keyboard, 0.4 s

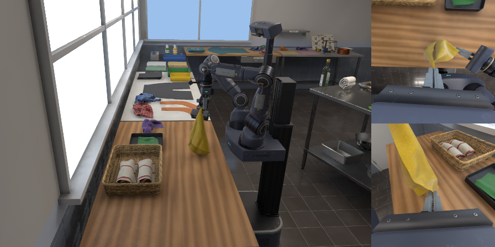R 81 767 1757, -27 59 -76, -94 0 33, 2. L 121 588 1635, 0 100 0, -1 0 100, 2. Base. Camera 905, 1 39 92, 100 -2 0

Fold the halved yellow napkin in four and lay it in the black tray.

R> d9 r23 w24 i8 q4 l2 x2 L> d6 s5 e13
